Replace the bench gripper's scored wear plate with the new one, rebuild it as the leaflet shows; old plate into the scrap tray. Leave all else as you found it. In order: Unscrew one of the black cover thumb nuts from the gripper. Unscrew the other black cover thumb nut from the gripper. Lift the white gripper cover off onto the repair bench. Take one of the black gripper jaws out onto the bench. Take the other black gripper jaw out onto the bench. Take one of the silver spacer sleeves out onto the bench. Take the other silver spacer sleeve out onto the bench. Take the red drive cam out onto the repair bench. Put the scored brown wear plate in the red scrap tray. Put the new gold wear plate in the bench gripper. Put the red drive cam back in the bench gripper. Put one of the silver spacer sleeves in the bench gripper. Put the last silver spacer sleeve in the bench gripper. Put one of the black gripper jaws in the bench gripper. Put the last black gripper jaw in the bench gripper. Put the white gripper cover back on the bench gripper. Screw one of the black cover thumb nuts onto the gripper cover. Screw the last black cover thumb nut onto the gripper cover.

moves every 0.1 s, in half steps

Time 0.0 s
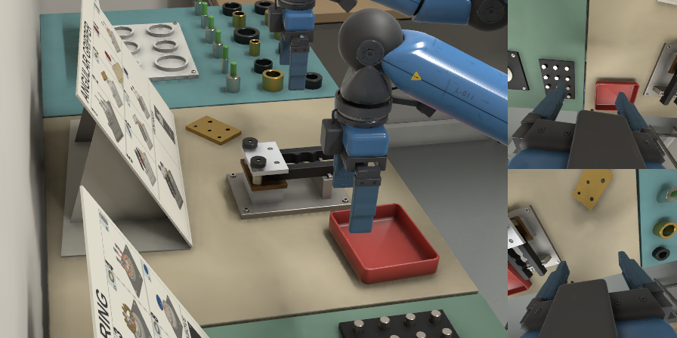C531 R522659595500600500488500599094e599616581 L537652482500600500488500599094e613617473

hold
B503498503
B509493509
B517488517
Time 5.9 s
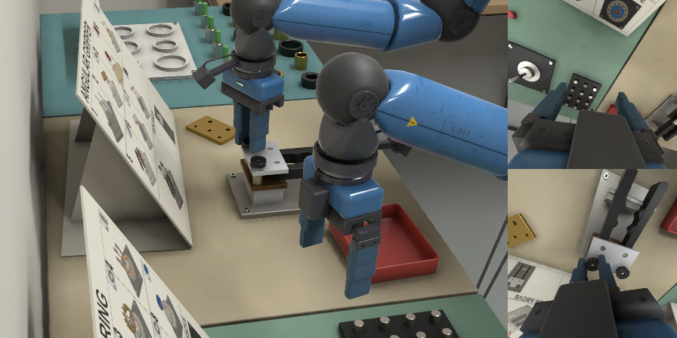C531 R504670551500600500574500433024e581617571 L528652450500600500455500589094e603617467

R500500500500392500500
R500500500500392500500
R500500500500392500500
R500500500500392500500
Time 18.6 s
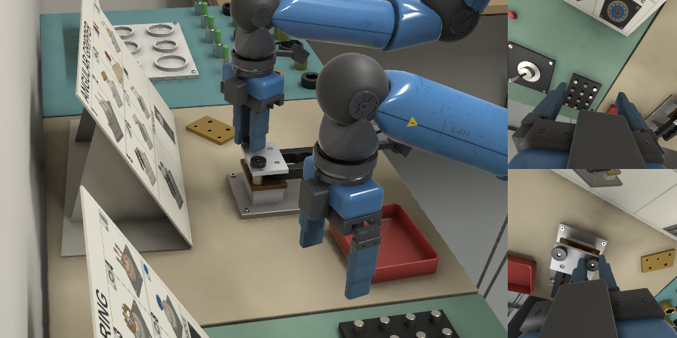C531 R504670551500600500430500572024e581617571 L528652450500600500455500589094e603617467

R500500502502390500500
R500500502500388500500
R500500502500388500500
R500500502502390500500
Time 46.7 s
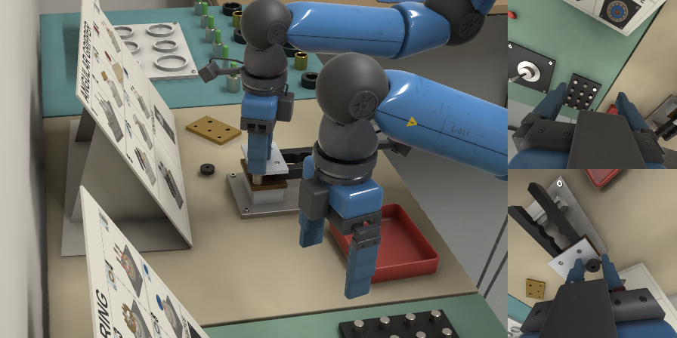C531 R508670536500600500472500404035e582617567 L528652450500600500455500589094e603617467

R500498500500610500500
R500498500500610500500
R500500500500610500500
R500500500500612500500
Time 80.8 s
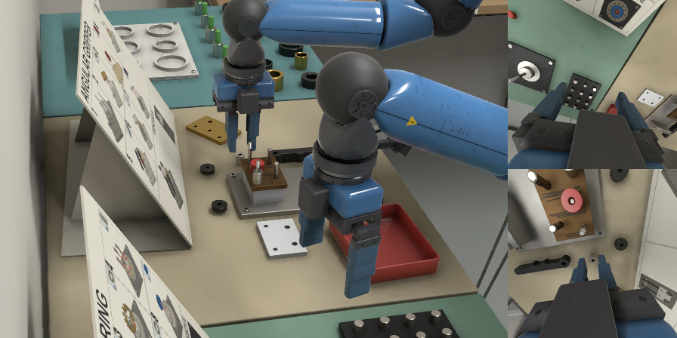C531 R501679566500600500403500478024e580617576 L528652450500600500455500589094e603617467

R514438439
R517444415
R520454403
R522468401
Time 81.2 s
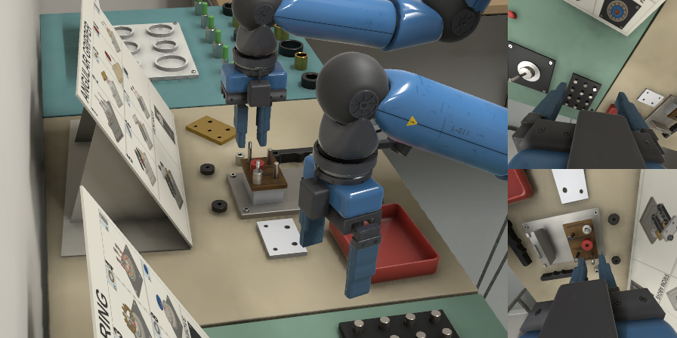C531 R504668550499600500403500478024e581617571 L528652450500600500455500589094e603617467

R517496417
R512520439
R508536468
R503542490
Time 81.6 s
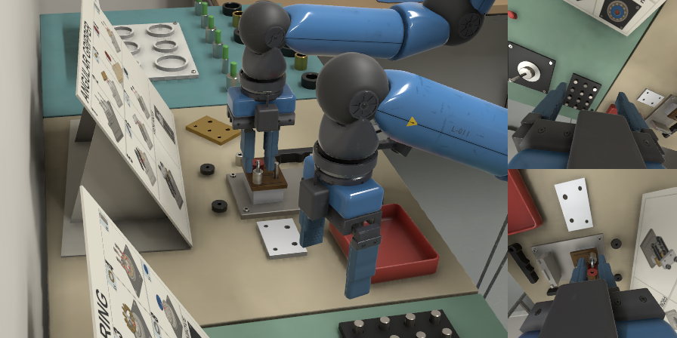C531 R507673536500600500403500478024e581617566 L528652450500600500455500589094e603617467

R502534500
R500522500
R500510500
hold
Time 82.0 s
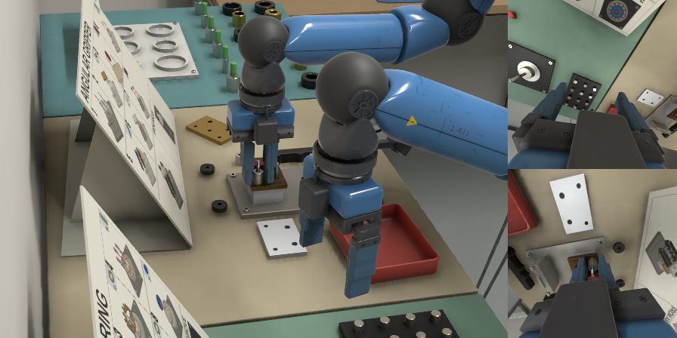C531 R507677536500600500403500478024e581617566 L528652450500600500455500589094e603617467

hold
R500500502500500500476
hold
hold
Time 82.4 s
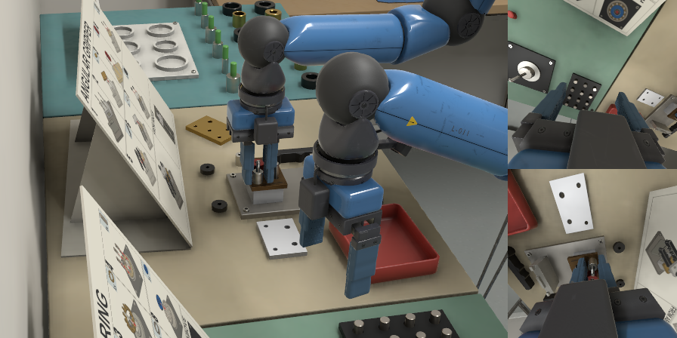C531 R507677536500600500403500478017e581617567 L528652450500600500455500589094e603617467

hold
hold
hold
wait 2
R502494500
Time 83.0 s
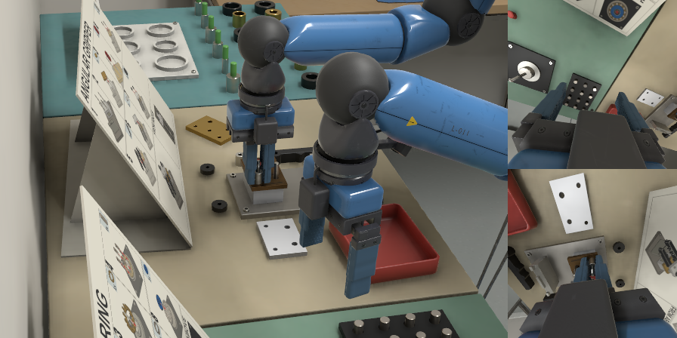C531 R507677536500600500403500478015e581617567 L528652450500600500455500589094e603617467

R502486500
R500476500
R500468500
R500458500
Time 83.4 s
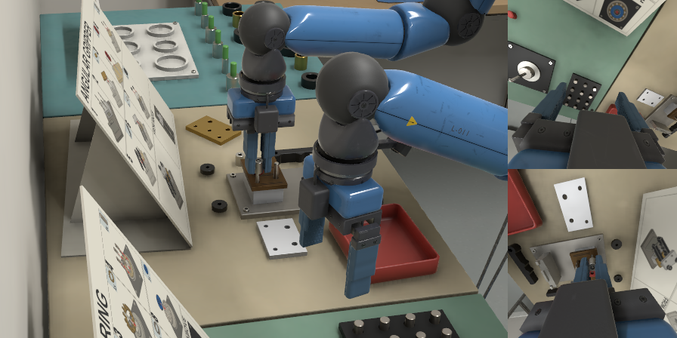C531 R507671536500600500403500478015e581617567 L528652450500600500455500589094e603617467

R500454496
R491470479
R480494459
R468532440
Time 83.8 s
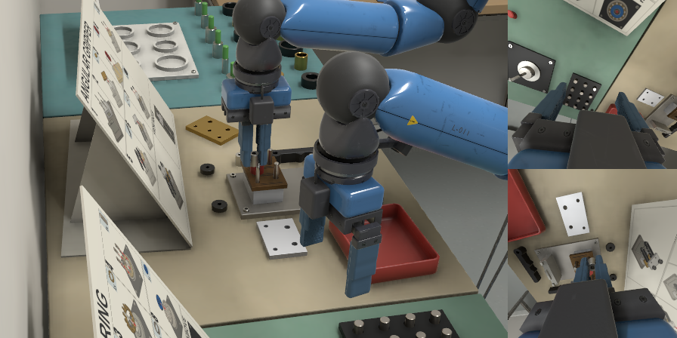C531 R504667530500600500403500478015e578615564 L528652450500600500455500589094e603617467

R464562432
R471576442
R480576463
R491562481
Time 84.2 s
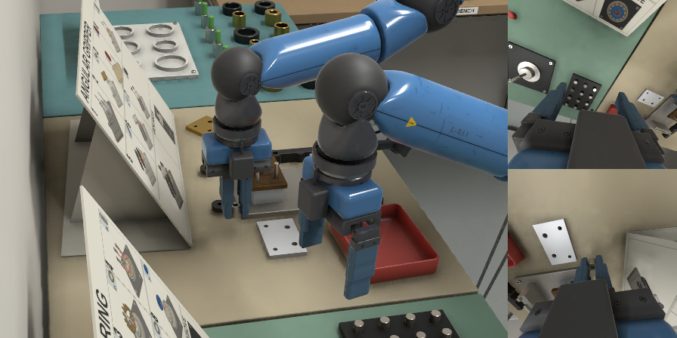C531 R499682519501600501403501478015e568607556 L528652450500600500455500589094e603617467

R498544496
R502526502
R500512502500500502514
R500506500500500500509
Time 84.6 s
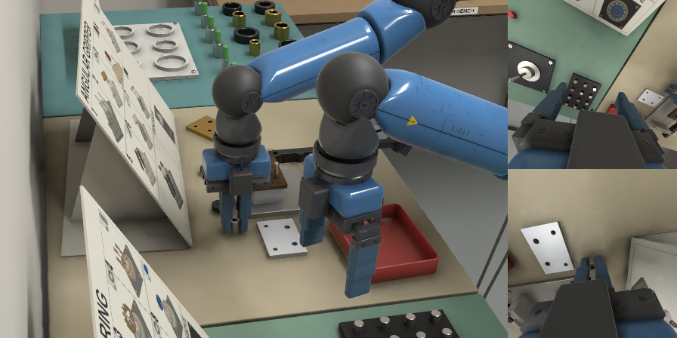C531 R499689519500600500403500478015e566605554 L528652450500600500455500589094e603617467

hold
R500500500
hold
hold
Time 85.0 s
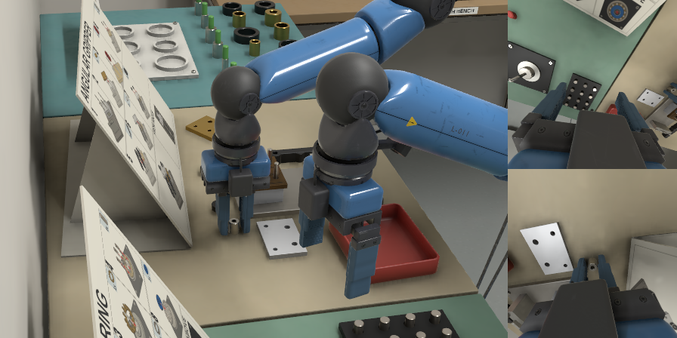C531 R499689519500600500403500478024e566605554 L528652450500600500455500589094e603617467

hold
hold
R500488500
R500476500
R500462500
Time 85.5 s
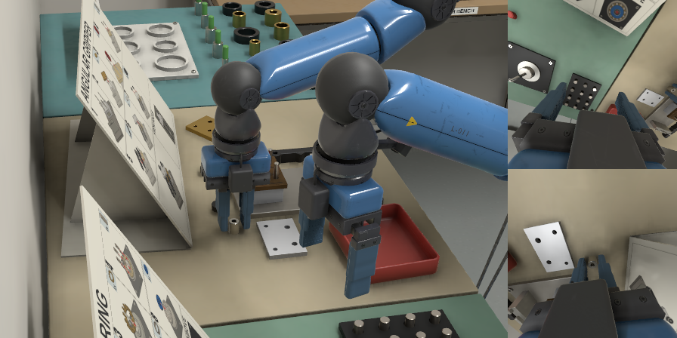C531 R499686519500600500403500478024e567606555 L528652450500600500455500589094e603617467

R502450502500500500506
R505440510
R509436523
R515438545
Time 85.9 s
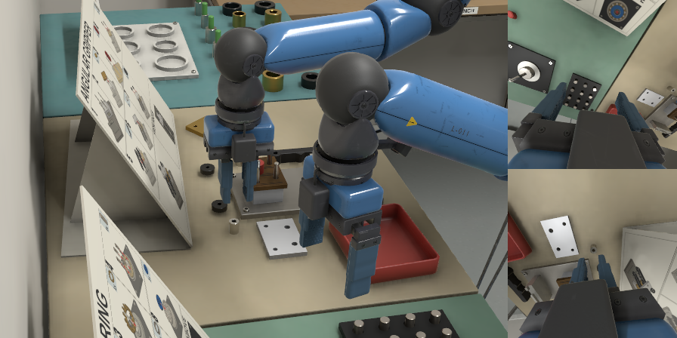C531 R500674521500600500403500478026e571609558 L528652450500600500455500589094e603617467

R522446565
R527464578
R529484582
R526512568
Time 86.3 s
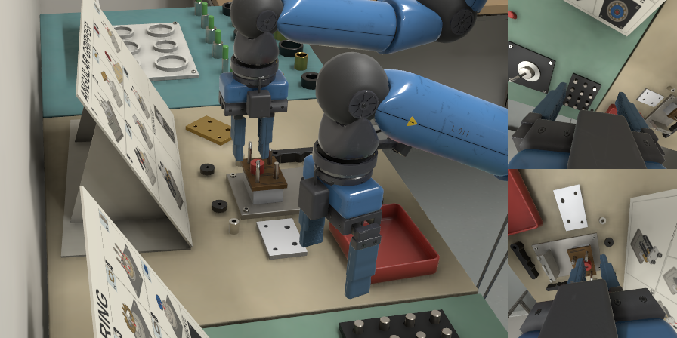C531 R504665535500600500403500478030e579616566 L528652450500600500455500589094e603617467

R517534547
R509544525
R502544506
R500534500
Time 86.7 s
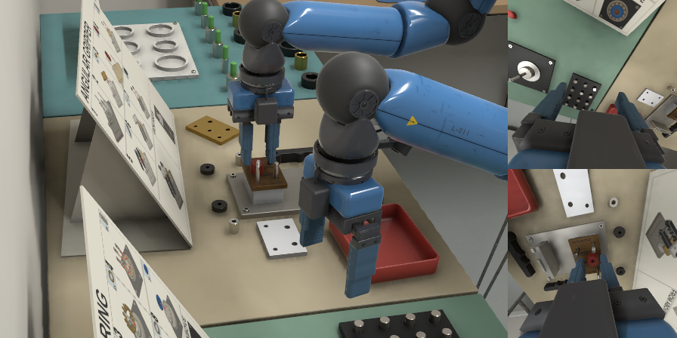C531 R507674544500600500403500478030e583618569 L528652450500600500455500589094e603617467

R500522500
hold
hold
R502500500500500500470
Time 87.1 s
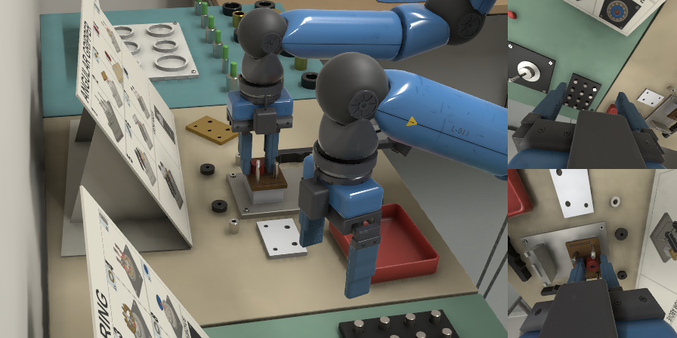C531 R507677544500600500403500478030e583618569 L528652450500600500455500589094e603617467

R500500500
hold
hold
hold
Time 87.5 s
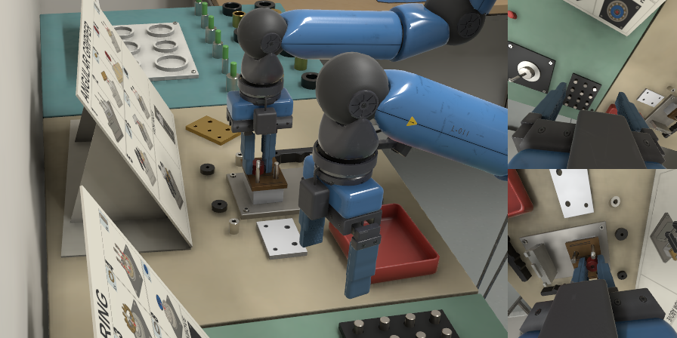C531 R507677544500600500403500478021e583618569 L528652450500600500455500589094e603617467

hold
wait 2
R502492500
R502482500
R500468500
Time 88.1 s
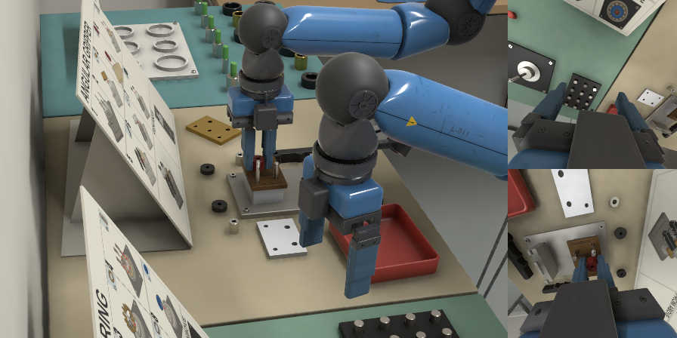C531 R507674544500600500403500478021e583618569 L528652450500600500455500589094e603617467

R498460500500504502500
R484470503500524502500
R470488506500548500500
R460508506500572500500
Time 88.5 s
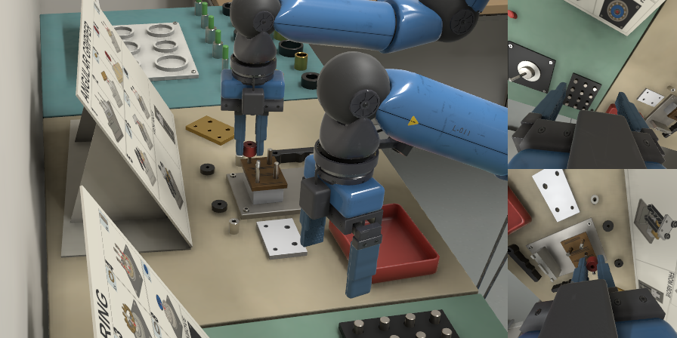C531 R503669545500600500400500504021e580616569 L529652450500600500455500589094e603617467

R458526505500592500500
R459532508500600500500
R464532506498600502500
R470538504498600502500
